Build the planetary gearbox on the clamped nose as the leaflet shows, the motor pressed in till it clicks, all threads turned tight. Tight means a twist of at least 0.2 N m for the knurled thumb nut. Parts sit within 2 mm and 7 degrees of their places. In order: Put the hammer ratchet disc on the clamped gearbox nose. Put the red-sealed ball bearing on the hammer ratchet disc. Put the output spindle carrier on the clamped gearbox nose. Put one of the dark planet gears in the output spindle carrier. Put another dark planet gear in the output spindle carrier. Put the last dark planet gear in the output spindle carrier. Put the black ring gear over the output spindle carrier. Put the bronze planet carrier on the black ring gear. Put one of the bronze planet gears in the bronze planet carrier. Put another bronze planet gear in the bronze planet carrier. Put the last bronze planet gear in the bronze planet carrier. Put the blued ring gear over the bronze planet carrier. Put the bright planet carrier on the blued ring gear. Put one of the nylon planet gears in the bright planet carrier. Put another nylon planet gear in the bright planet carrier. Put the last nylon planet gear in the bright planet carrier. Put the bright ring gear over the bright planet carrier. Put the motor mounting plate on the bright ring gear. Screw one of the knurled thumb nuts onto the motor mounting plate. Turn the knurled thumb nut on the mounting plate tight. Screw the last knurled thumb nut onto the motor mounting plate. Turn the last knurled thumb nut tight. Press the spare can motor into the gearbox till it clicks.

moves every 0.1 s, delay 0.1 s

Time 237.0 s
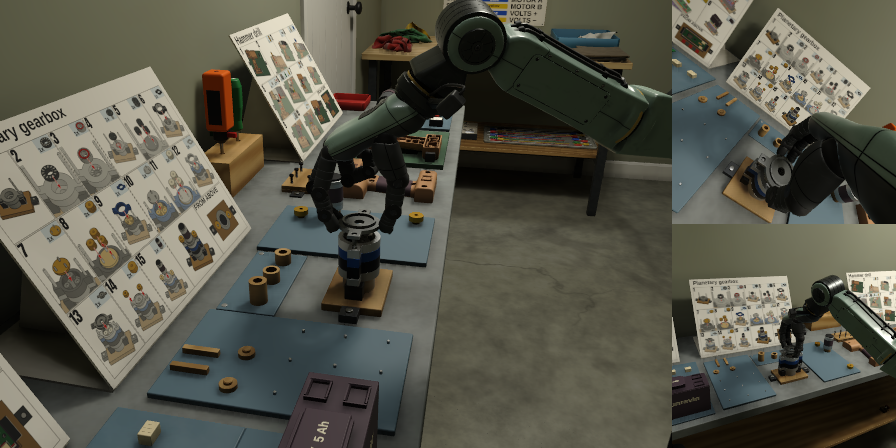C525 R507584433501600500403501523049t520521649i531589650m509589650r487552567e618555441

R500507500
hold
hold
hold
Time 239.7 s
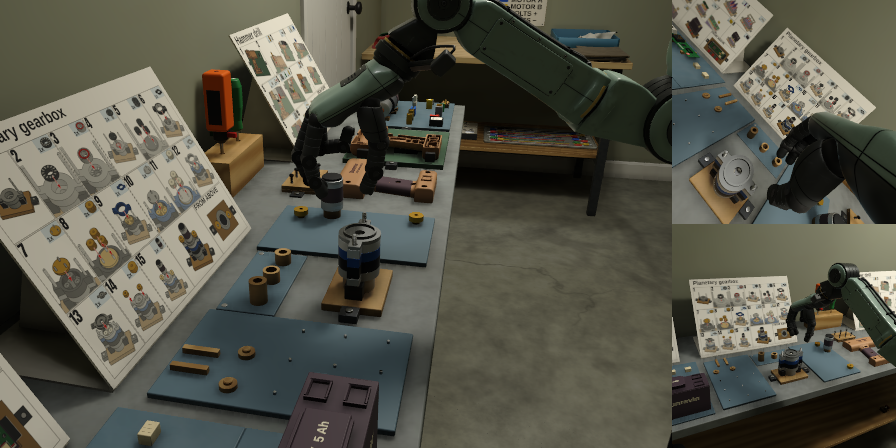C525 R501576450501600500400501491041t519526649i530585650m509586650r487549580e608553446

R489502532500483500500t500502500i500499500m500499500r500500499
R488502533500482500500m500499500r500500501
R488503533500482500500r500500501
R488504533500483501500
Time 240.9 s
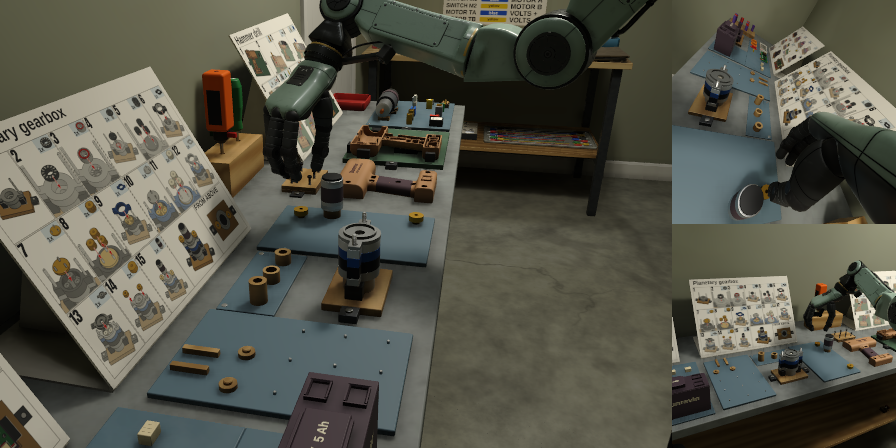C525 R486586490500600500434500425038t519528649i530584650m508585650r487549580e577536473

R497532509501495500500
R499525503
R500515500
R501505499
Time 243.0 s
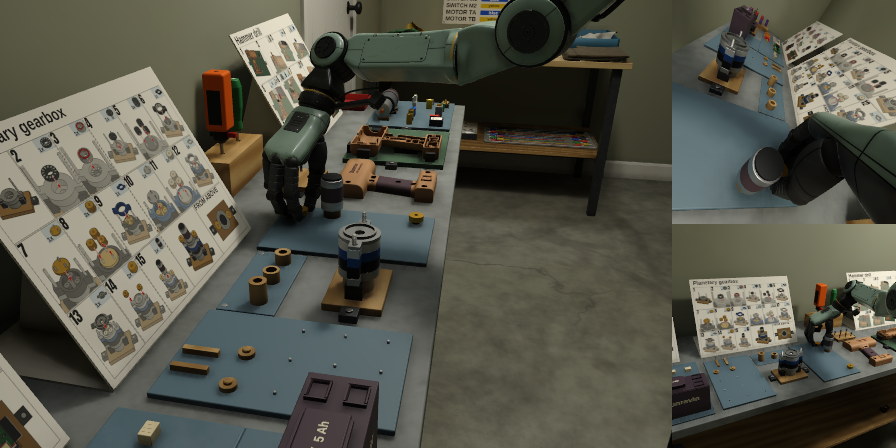C525 R485605494500600500439500421019t520537649i531575650m508575650r487549580e571529478

Rt500501499i500500499m500495500
Rt500505498i500497499m500499499
Rt500510497i499494499m500498498r500500498
Rt501513497i499494499m500497498r500500496
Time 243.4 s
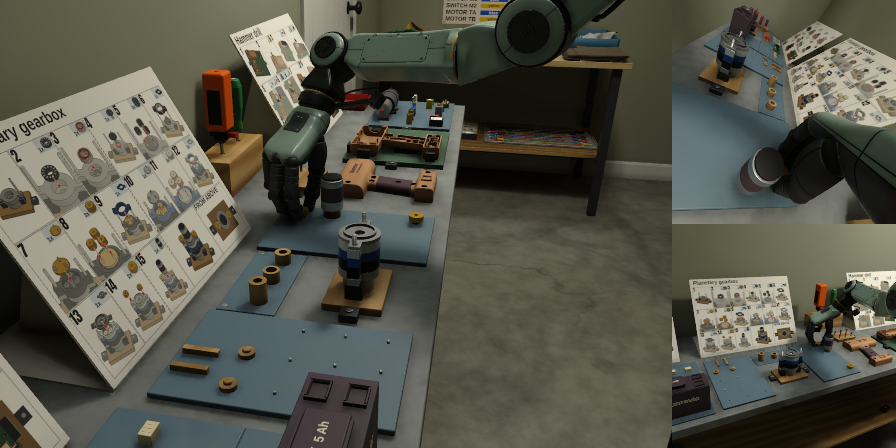C525 R485605494500600500439500421017t520538649i531575650m508573650r487549580e571529478

R500499500
R500494500t501511497i499494498r500500496
R500488500m499495498r500500497
R500486500i499493498r500500497
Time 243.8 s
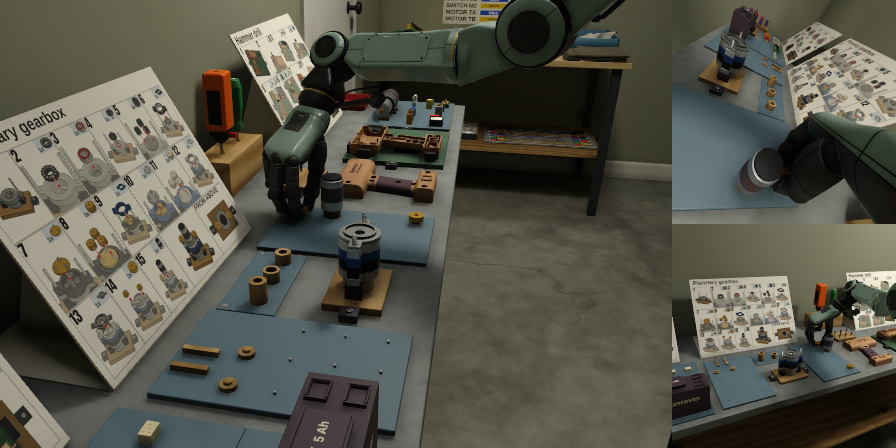C525 R485603494500600500439500421015t519539649i531574650m508573650r487549575e572530477

R501488500r500501497
R501493500t501511497r500501497
Rr500501497
Rr500501497
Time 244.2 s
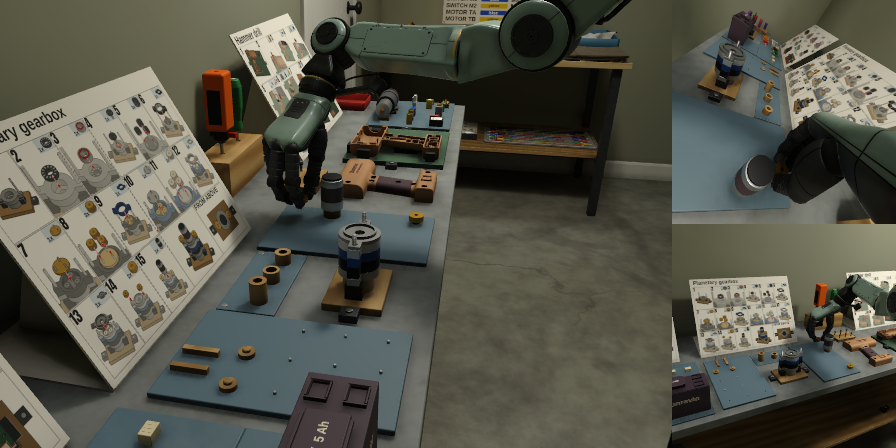C525 R485599494500600500439500421015t520540649i531574650m508573650r487550571e573531477

Rt501512497
R500497499i499493498r500501498
R501484497m500494498r500501499
R503473492
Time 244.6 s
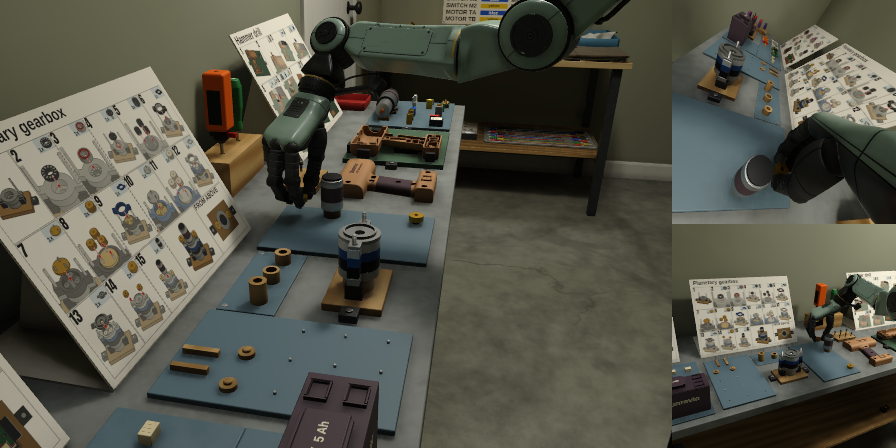C525 R485599494500600500438500421014t520540649i531574650m508573650r487551568e573531477

R506472479t501513496
R510478465i498492497
R513483456
R514485453
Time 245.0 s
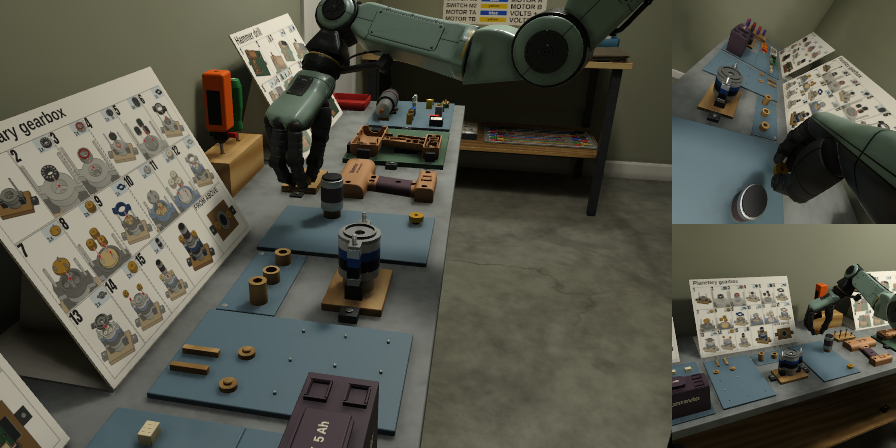C525 R488587483500600501438500421014t519540649i531573650m508573650r487551568e580539468

R515487452
R515489451
R515490451498500500500
R515491451
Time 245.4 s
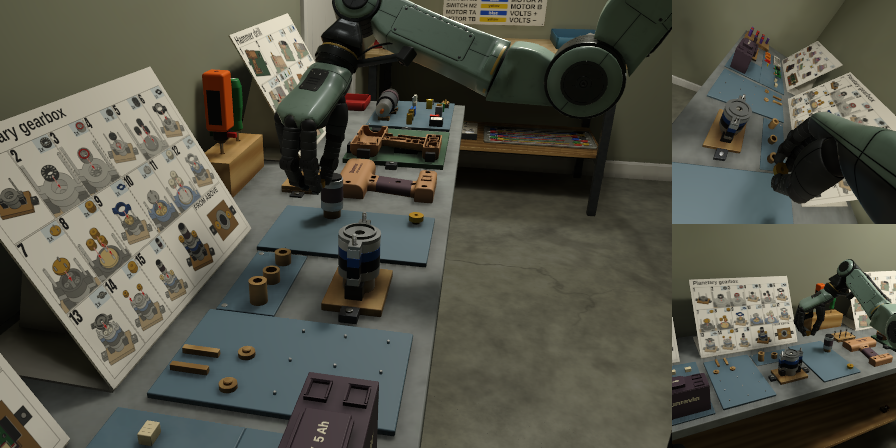C525 R494581462500600501438500421014t519540649i531573650m508573650r487551568e588546458

R515492452
R515493452
R515495452
R514498452
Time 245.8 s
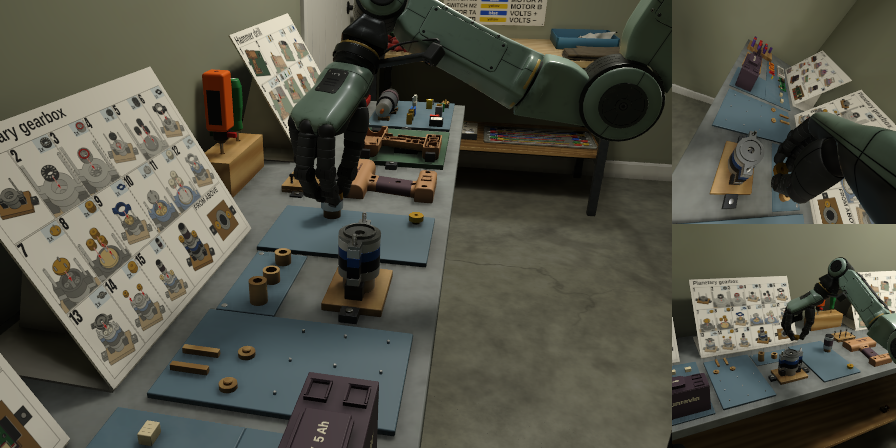C525 R501577440499600500438500421014t519540649i531573650m508572650r487551568e596550449

R512503461
R509507472
R504506485
hold
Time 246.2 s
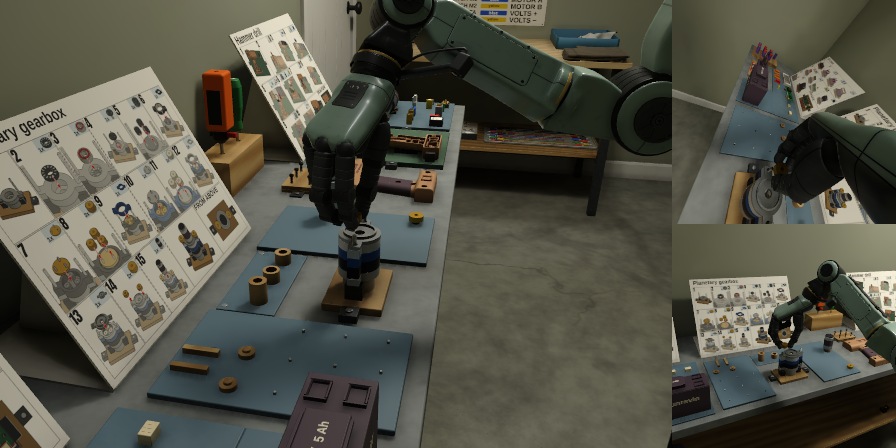C525 R505579425500600500438500421014t520540649i531573650m508573650r487551568e600551445

R500500500
R500500501499499500500
hold
hold
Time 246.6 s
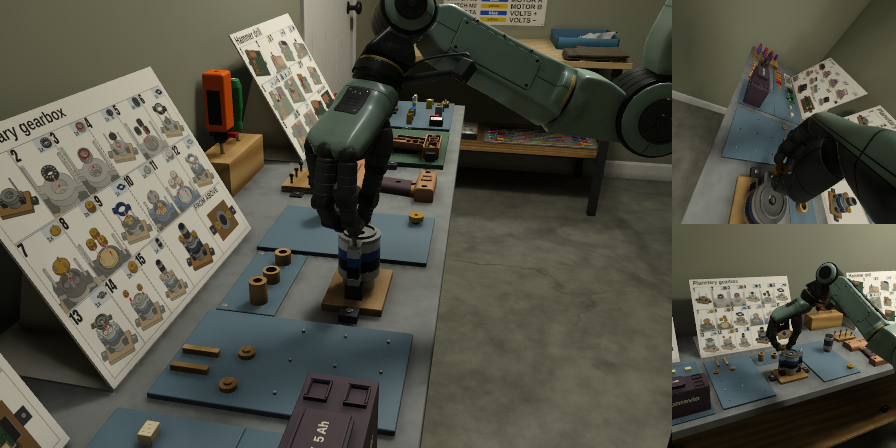C525 R505579424500600499439499421014t519540649i531573650m508572650r487551568e600551445

R500501500
R500503499
R500504499
R500504500
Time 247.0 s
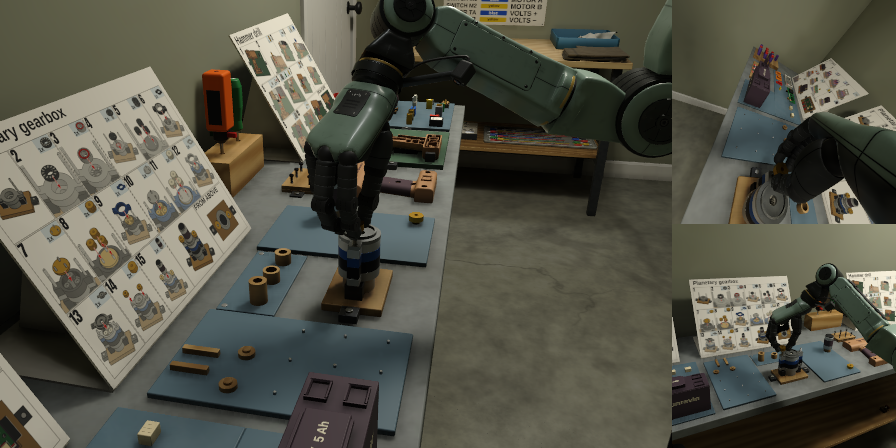C525 R505580424500600499439499421014t519540649i531573650m508572650r487551568e601552445

hold
hold
hold
R501504500
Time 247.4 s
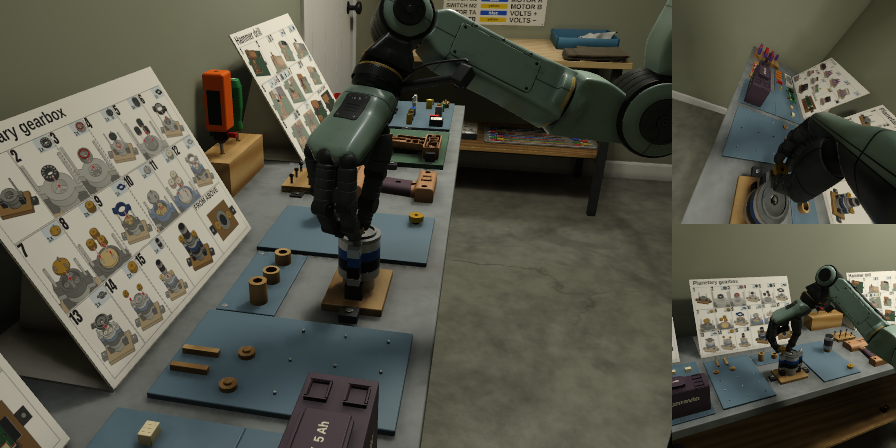C525 R505581424500600499439499421014t519540649i531573650m508572650r487551568e601552445

R501506500
R500505500
hold
hold
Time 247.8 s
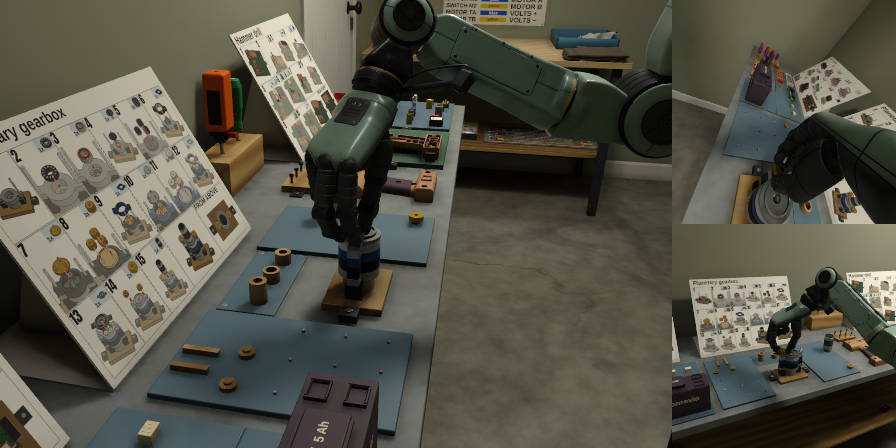C525 R505583424500600499439499421014t520540649i531573650m508572650r487551568e601552445

R500501499500515500500
R500501499500529500500
R501501499500534500500
R501501499500535501500
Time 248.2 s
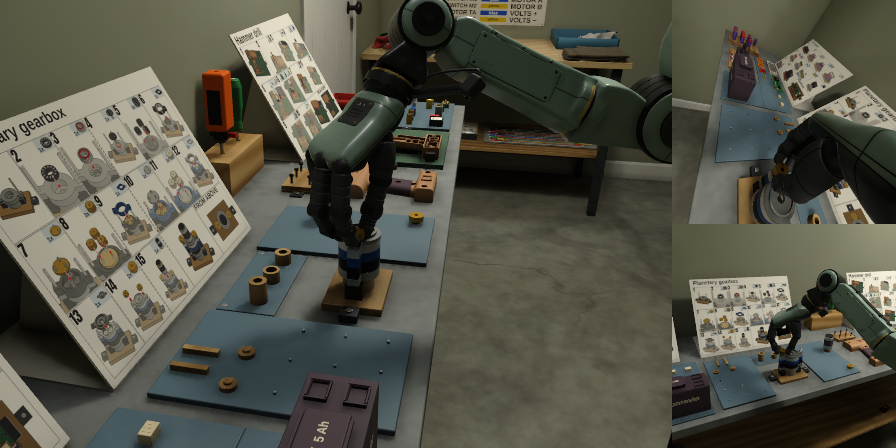C525 R506583424500600499416500446014t519539649i531573650m508572650r487551568e609554443

R501501499500534501500
R501500499500532500500
R500500499500521500500t503513496i499493498m500493497
hold
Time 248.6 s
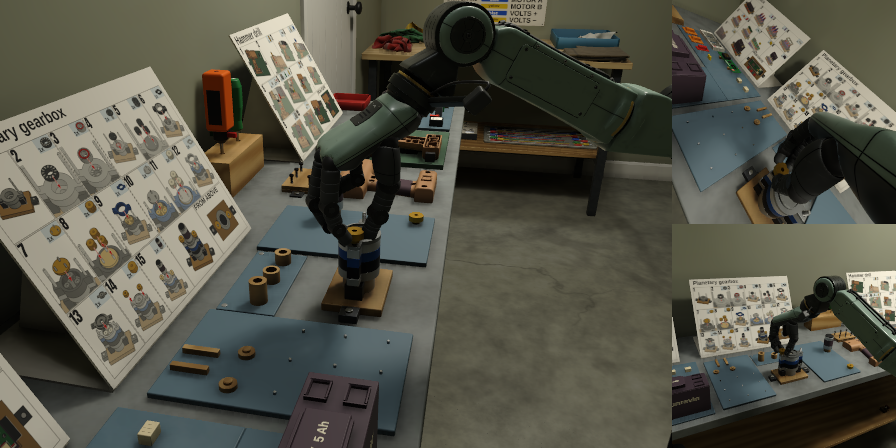C525 R506583424499600499401499487014t519539649i531573650m508572650r487551568e616555441

hold
Rt502511498i498495499m500495498
Rt500504499i499498499m500498499
Rt499500500i500500499m500501500
Rt500499500i501500500
Ri500501500m500501500
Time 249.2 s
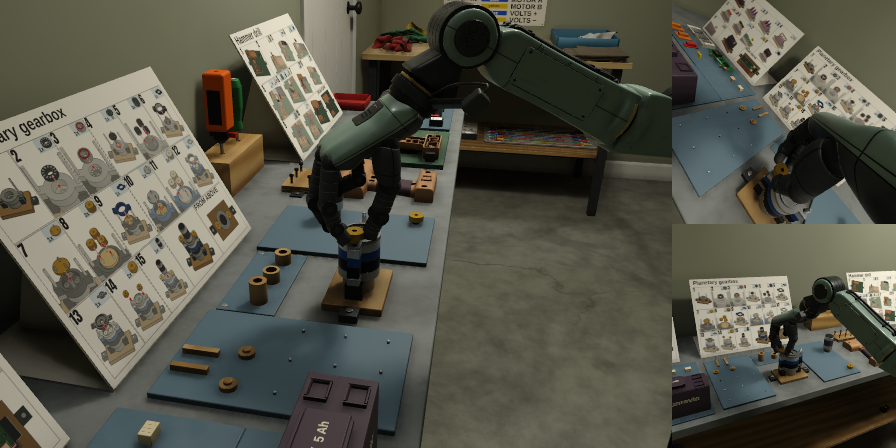C525 R506583424499600499401499487018t519537649i531574650m508574650r487551568e616555441

Rt500499500i500501500m500501500
Rt500498500i500503500m500503500
Rt500495499i500504500m500504500
Rt500497500i500503500m500504500
Ri500501500m500502500r500499504
R500500502t501500500r500499506
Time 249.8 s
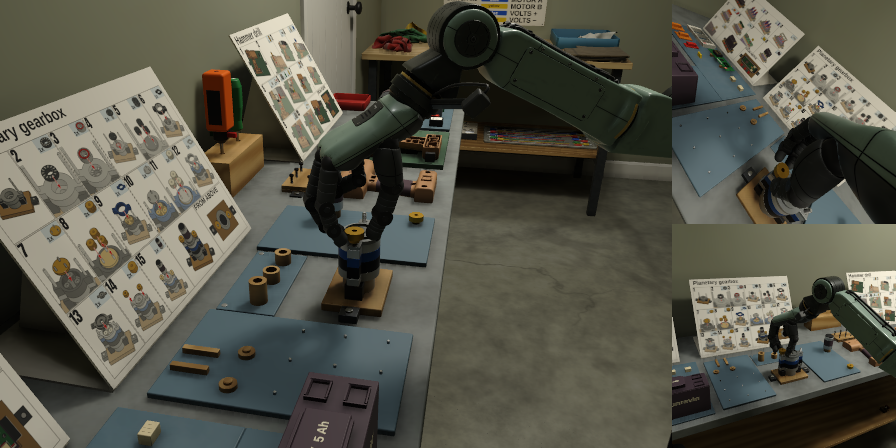C525 R506583424499600499401499487026t519533649i531578650m508579650r487551568e616555441

R496499514501500500500r500499506
R492497524501500499500i499500500r500499506
R488497506r500499506
R487499478r500499504
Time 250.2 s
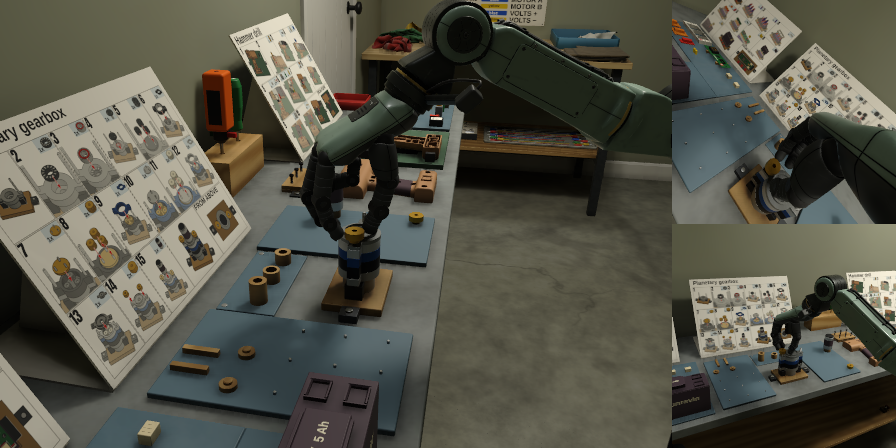C525 R503582430500600500401500488026t519534649i531578650m508579650r487549576e612554441

R500500464r500499502
R516500465
R521500489t511510499
R517501521
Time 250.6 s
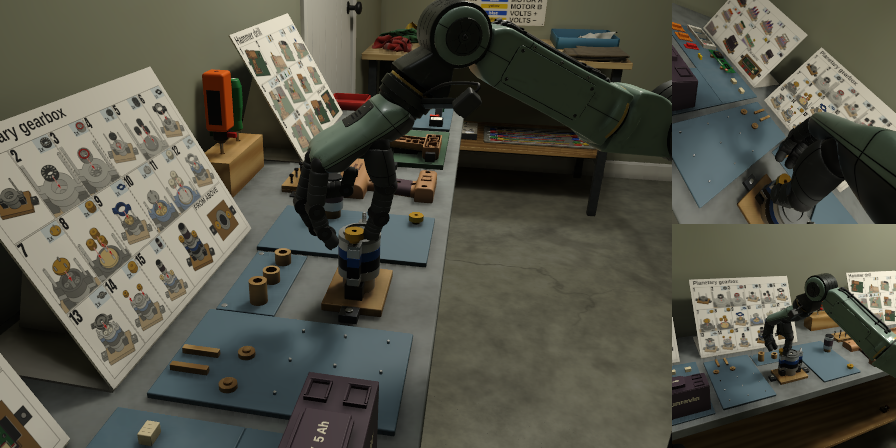C525 R505582417500600500401500487028t519532649i530578650m508579650r487548579e615555440

R501501536t500501500
R485502535
R480501509m500496499
R484500478m500499500
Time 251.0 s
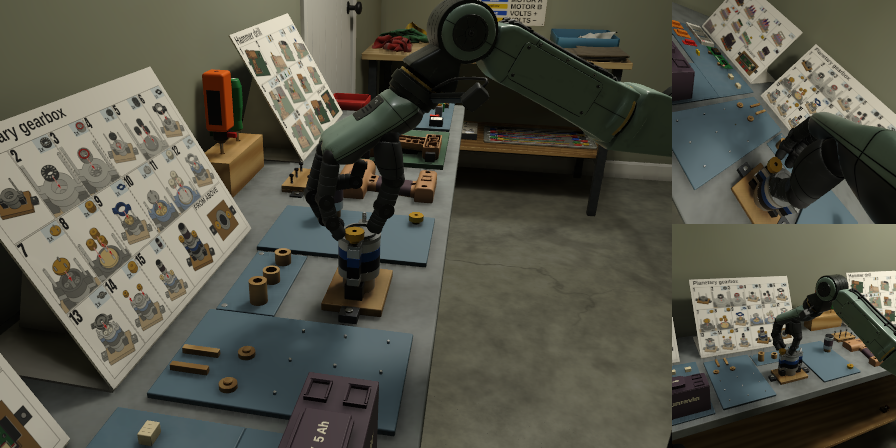C525 R504582430500600499401500487026t520534649i531579650m508579650r487548579e613554441

R500500463
R516499465
R520500490t511510499
R516500521t503504499
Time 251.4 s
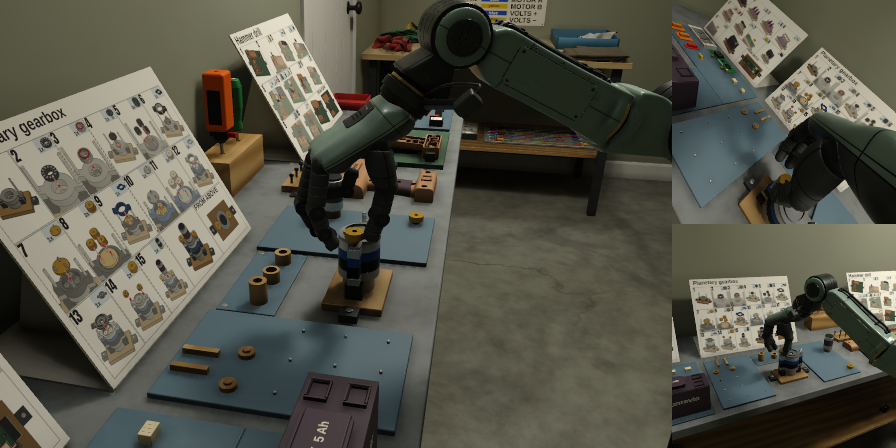C525 R506582417500600500401500487027t519532649i530578650m508579650r487548579e615555440

R500500536t500501500r500500501
R485502535
R481501509
R484500479t500499500
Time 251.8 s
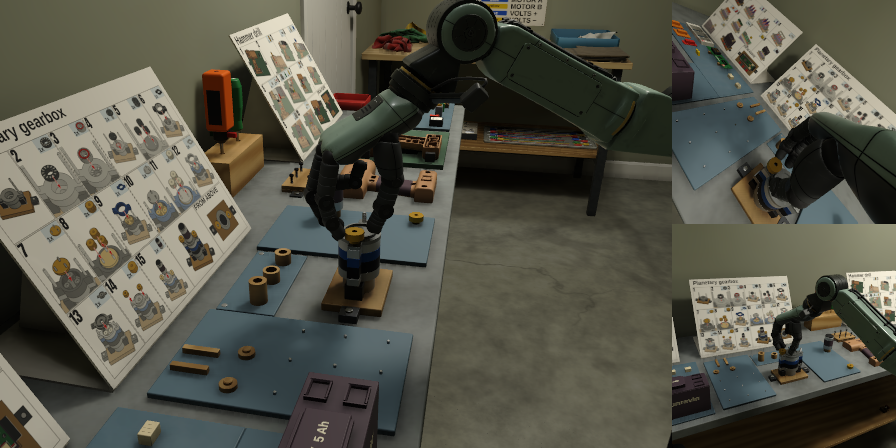C525 R504582430500600500401500487026t520534649i531579650m508579650r487548580e613554441

R500500464
R516499465
R520500490t510510500
R516500521t503504500
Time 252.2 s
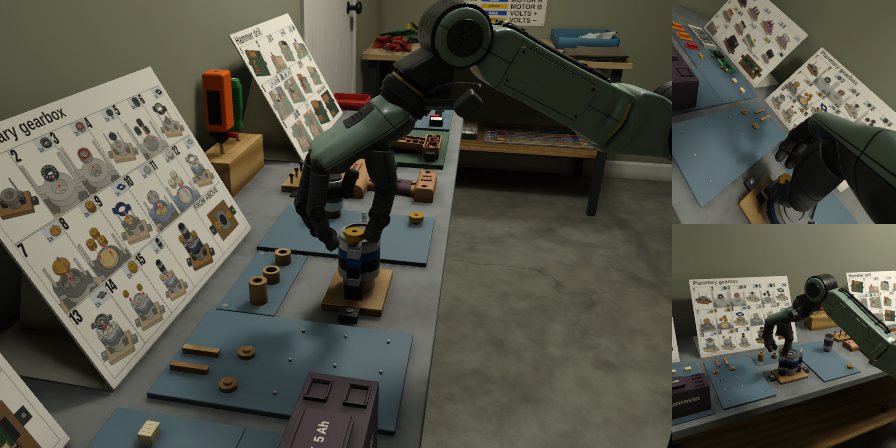C525 R506582417500600500401500487028t519532649i530578650m508579650r487548580e615555440

R500500536t500501500
R485501535
R480501509
R484500479t499500500
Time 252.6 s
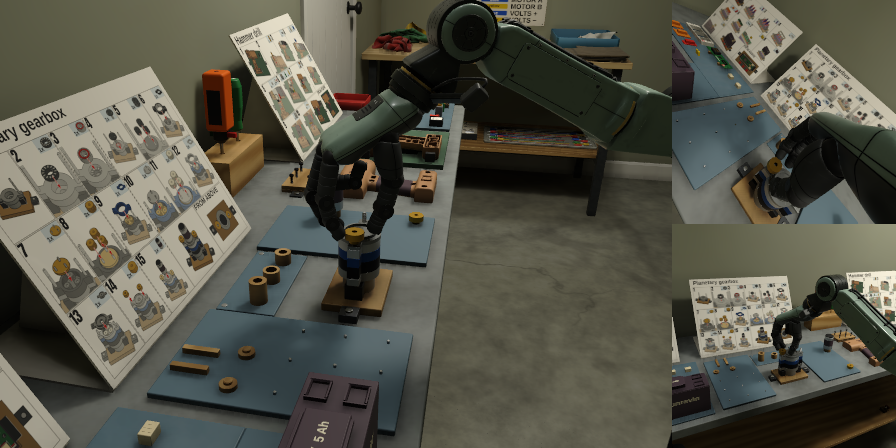C525 R504582430500600499401500487026t520534649i531579650m508579650r487548580e613554441

R500500464
R516499465
R520500490t510510499
R516500521
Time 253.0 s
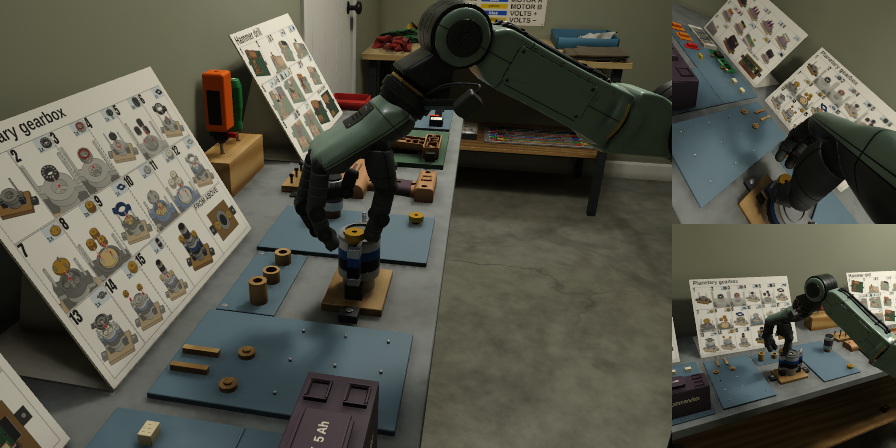C525 R504582418500600500401500487029t517530649i530578650m508579650r487548580e613554440

R500500536t500501500
R485501535t499499500
R480501509
R484500478
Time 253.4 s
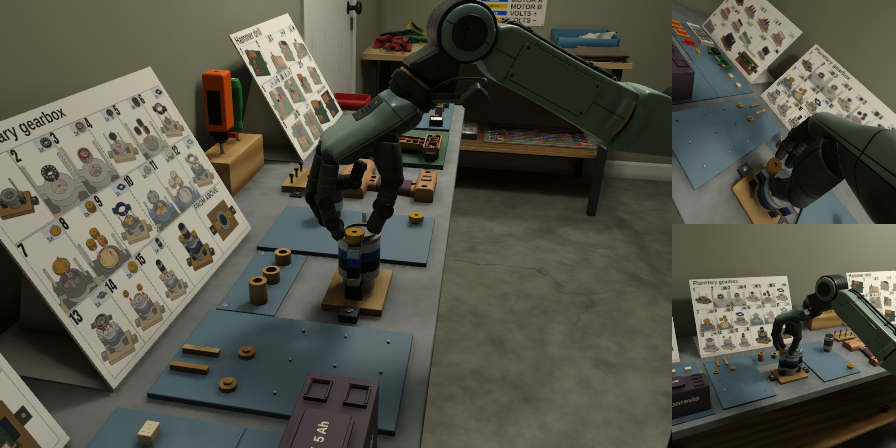C525 R505582429500600500401500487026t520534649i531580650m508579650r487548580e615555442

R500500464
R516499465
R520500490t510511500
R516500522t503505500
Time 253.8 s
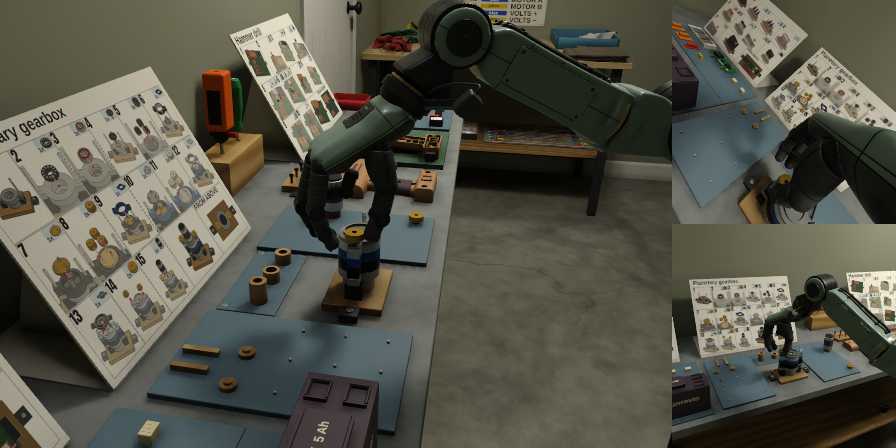C525 R504582418500600500401500487029t517530649i530578650m508579650r487548580e613554440

R501500536t500501500
R486501537
R486501524
R494500509
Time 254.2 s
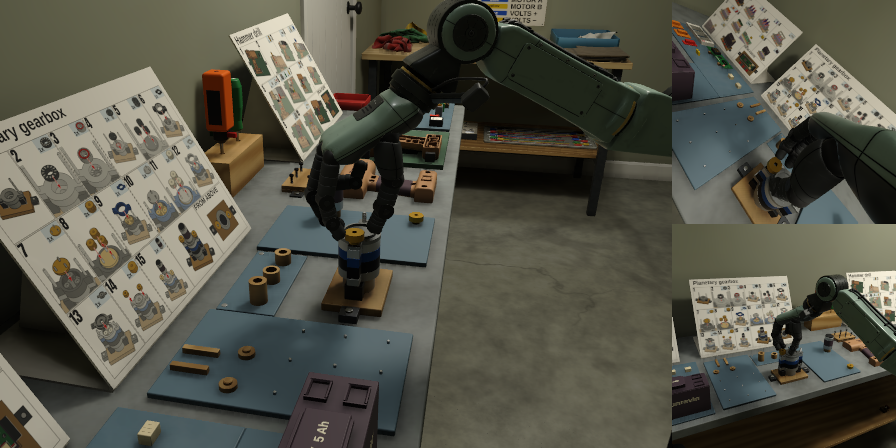C525 R504582431500600500401500487026t520534649i531579650m508579650r487548580e614555442

hold
hold
hold
R493500484
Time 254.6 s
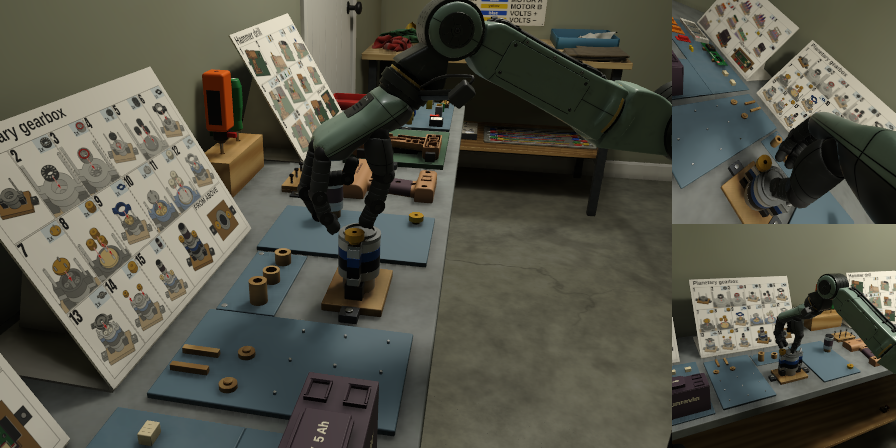C525 R504582431500600500401500487025t520534649i530578650m508579650r487548580e614555442

R489500467
R501500462
R516500467t506504500
R520500493t510510499
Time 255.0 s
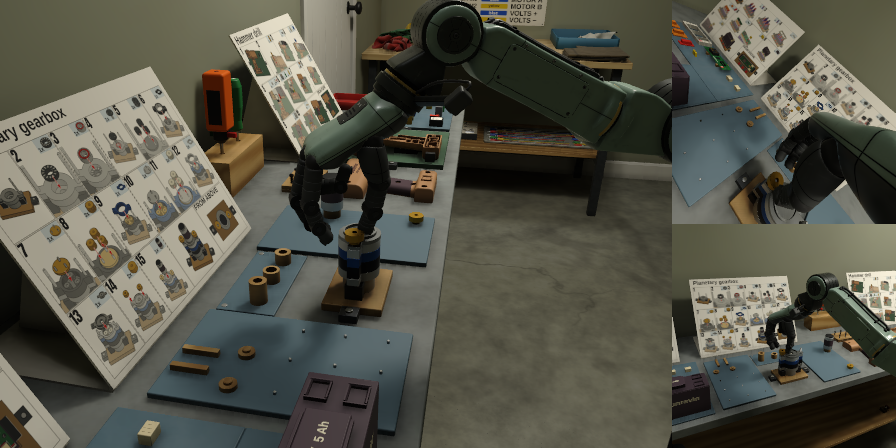C525 R503582420501600500401501487032t515528649i530578650m508579650r487548580e613554440

R515500523t503504500
R499500537t500501500
R484501534t499499500
R480501506m500497499
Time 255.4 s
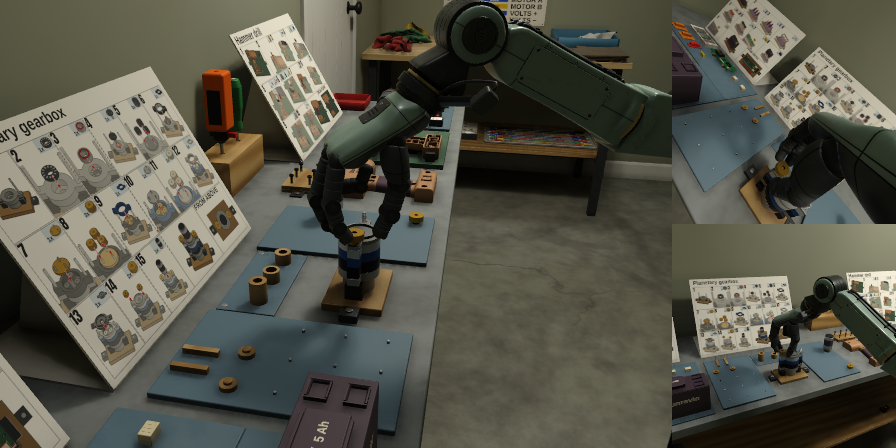C525 R507582425499600500401499487028t520534649i531581650m508581651r487548580e617555441

R485500476
R502500463
R517500467t506505500
R520500494t510511499
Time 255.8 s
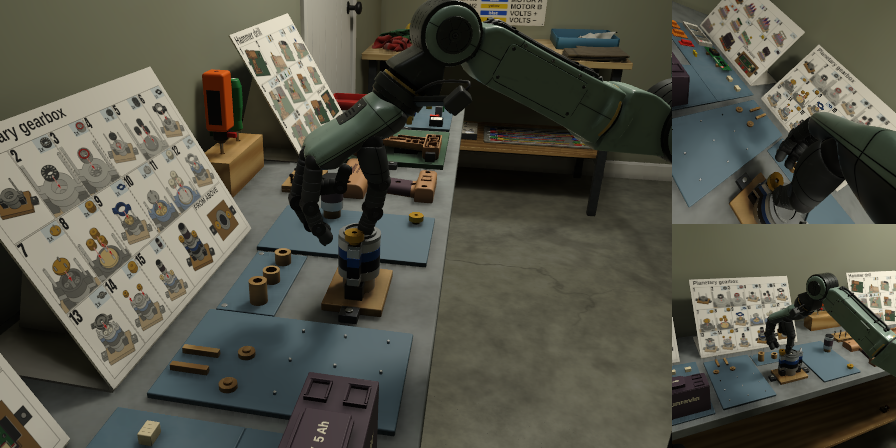C525 R503582420500600500401500487031t516528649i530578650m508578650r487548580e613554440

R515500524t503504500
R499500537t500501500
R484502533t499499500
R480501506t499499500
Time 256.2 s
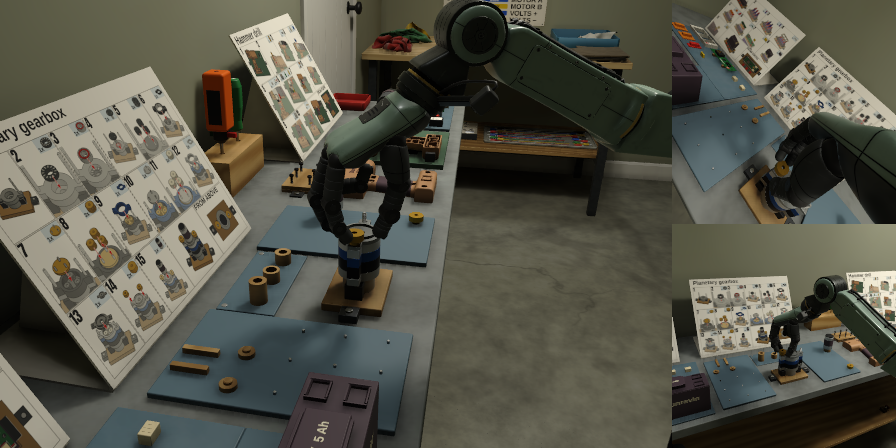C525 R506582428500600500401500487027t520534649i531581650m508579650r487548580e615555442

R485500476
R502500463
R517500467
R520500493t510510499
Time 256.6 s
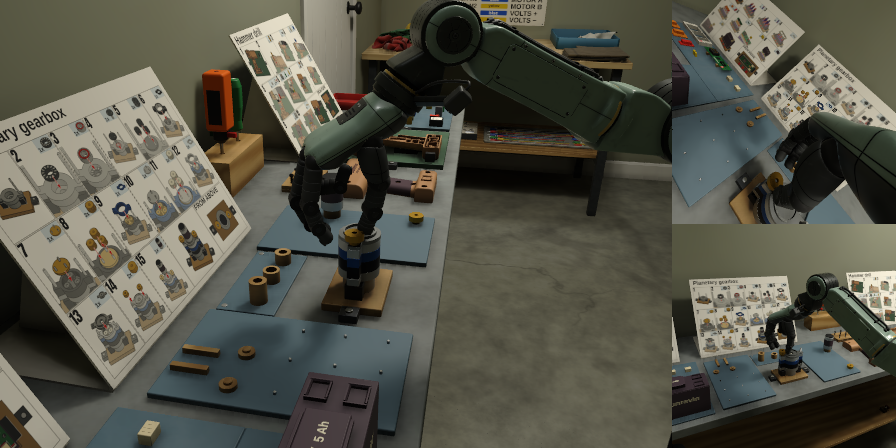C525 R503582420501600500401500487031t516528649i530578650m508578650r487548580e613554440

R515500524t503504499
R498500537t500501500
R484502533
R481501506
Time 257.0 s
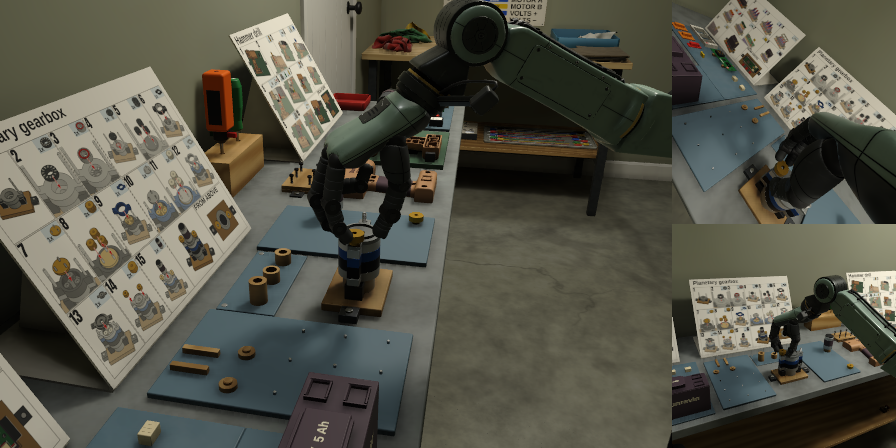C525 R506582428500600500401500487027t520534648i531581650m508579650r487548580e614555442

R485500476i500499500
R501500463
R517500466
R520500493t510510499
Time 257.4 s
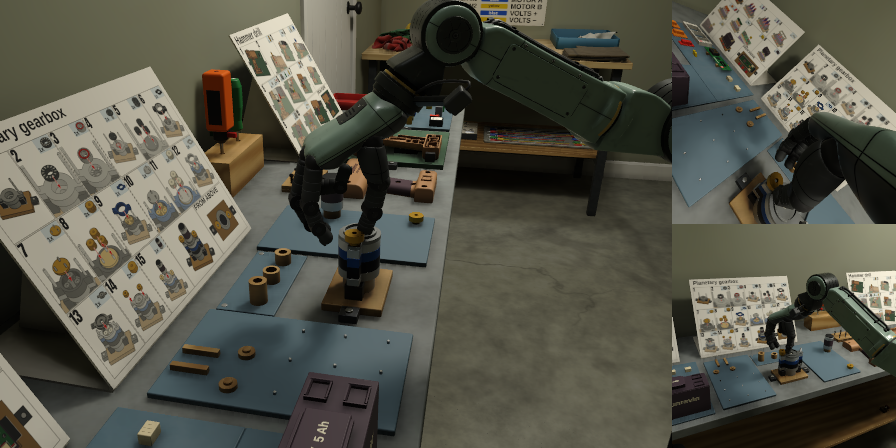C525 R503582420500600500401500487031t515528649i531579650m508578650r487548580e613554440

R514500524t503503499
R499500537t500501500
R485502533t499499500
R480502506
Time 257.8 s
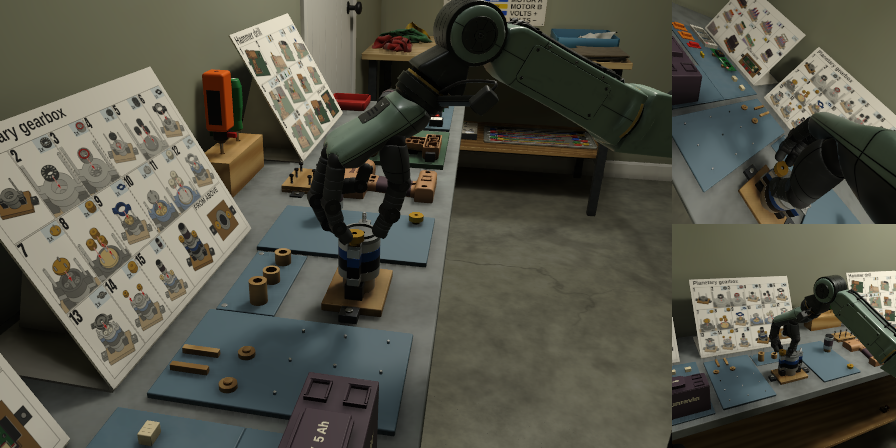C525 R506582428500600500401500487027t520534648i531581650m508579650r487548580e615555442

R484500476
R501499463
R517499467
R521501494t510511500
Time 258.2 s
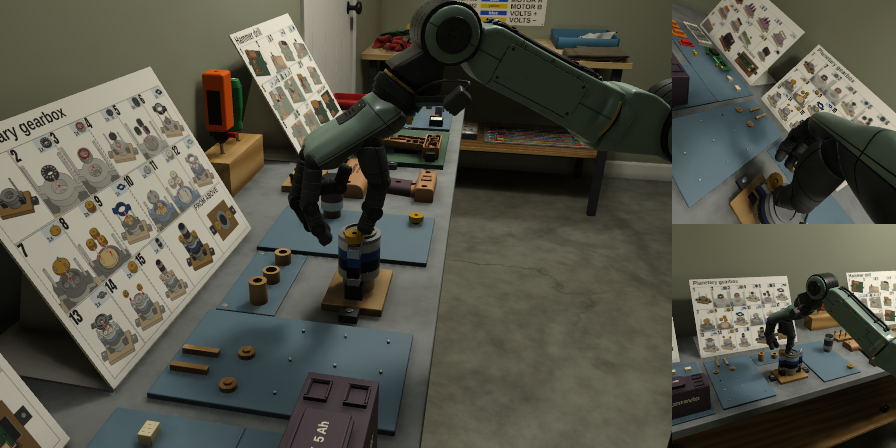C525 R503582420500600500401500487032t515528649i531579650m508578650r487548580e613554440

R515501524t503504500
R498500536t500501500
R484501533t499499500
R480501506
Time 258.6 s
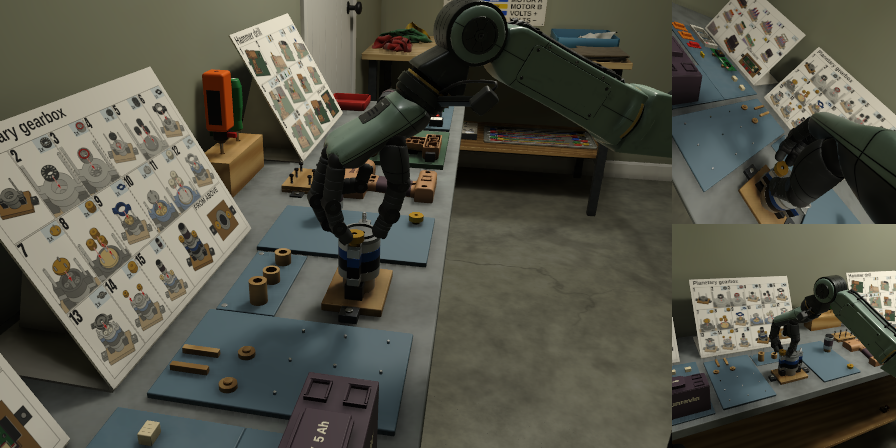C525 R507582426499600500401499487027t520535649i531581650m508581650r487548580e617555441

R485500476
R502500463
R517500467
R520501493t510510500
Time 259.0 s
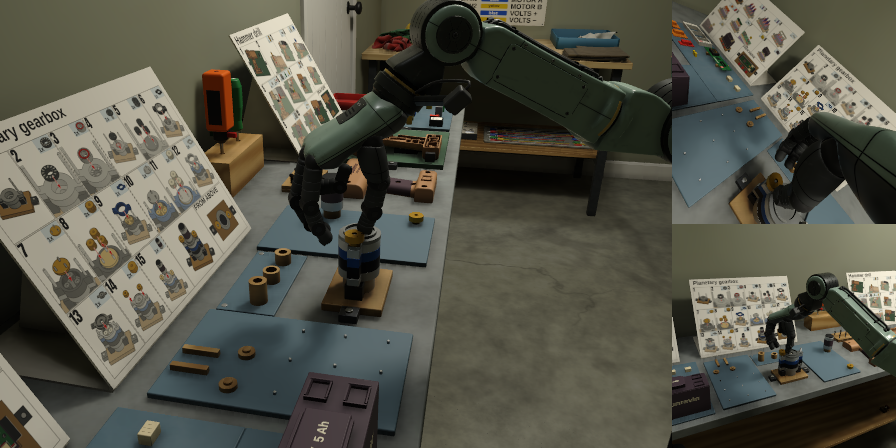C525 R503582420501600500401501487031t515528649i531579650m508578650r487548580e613554440

R515500524t503503500
R499500537t500501500
R486502536t499499500
R487502523
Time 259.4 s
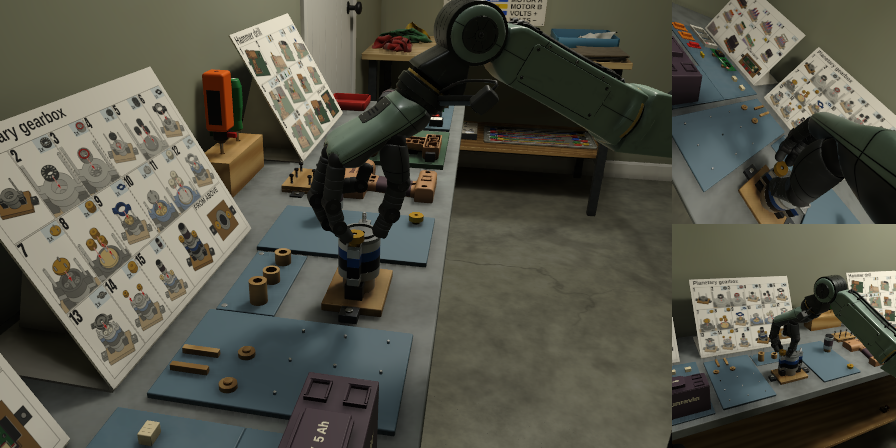C525 R506582428500600500401499487027t520534649i531581650m508579650r487548580e615555442

R494500507
hold
hold
hold
